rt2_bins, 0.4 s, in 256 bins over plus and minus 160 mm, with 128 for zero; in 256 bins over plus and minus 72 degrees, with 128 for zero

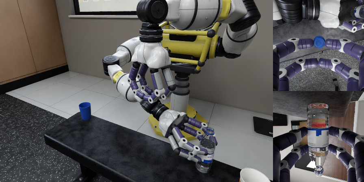R 872 351 541, 31 91 -26, -95 32 0, 54, tips 29 -40 234, 29 39 234, -29 39 234, -29 -40 234. L 910 104 739, 0 0 -100, 32 95 0, 26, tips 29 27 211, 29 -24 211, -29 -13 206, -29 12 207. Camera 1478 376 1070, -78 -46 -43, -50 86 -1

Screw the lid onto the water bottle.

0 134 97 142 128 128 127 205 128 128 128 128 128 128 128 128 128 128 128 128 129 134 128 128 128 156 242 128 128 128 128 128 128 128 128 128 128 128 128
